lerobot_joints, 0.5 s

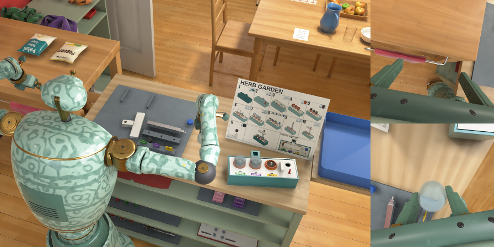R joints 110 93 -76 112 -133 136 26, 394 -485 145, 1 2 -100, -84 -54 -2, 51. L joints 136 89 -75 144 151 -126 102, 362 332 227, 44 -1 -90, 0 -100 1, 110. Torso joints 197. Base. Camera -713 -733 1391, 67 20 -72, 31 -95 2
{"right_j1.pos": 110.0, "right_j2.pos": 92.8, "right_j3.pos": -75.7, "right_j4.pos": 111.7, "right_j5.pos": -133.4, "right_j6.pos": 136.4, "right_j7.pos": 26.2, "right_grip.pos": 47, "left_j1.pos": 135.7, "left_j2.pos": 88.6, "left_j3.pos": -74.6, "left_j4.pos": 143.8, "left_j5.pos": 151.4, "left_j6.pos": -126.4, "left_j7.pos": 101.8, "left_grip.pos": 100, "t1.pos": 196.5, "forward.pos": 0.0, "left.pos": 0.0, "turn_left.pos": 0.0}

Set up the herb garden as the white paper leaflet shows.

{"right_j1.pos": 105.6, "right_j2.pos": 93.0, "right_j3.pos": -72.4, "right_j4.pos": 91.7, "right_j5.pos": -140.7, "right_j6.pos": 137.1, "right_j7.pos": 6.9, "right_grip.pos": 37, "left_j1.pos": 135.7, "left_j2.pos": 88.6, "left_j3.pos": -74.6, "left_j4.pos": 143.8, "left_j5.pos": 151.4, "left_j6.pos": -126.5, "left_j7.pos": 101.9, "left_grip.pos": 100, "t1.pos": 196.5, "forward.pos": 0.0, "left.pos": 0.0, "turn_left.pos": 0.0}
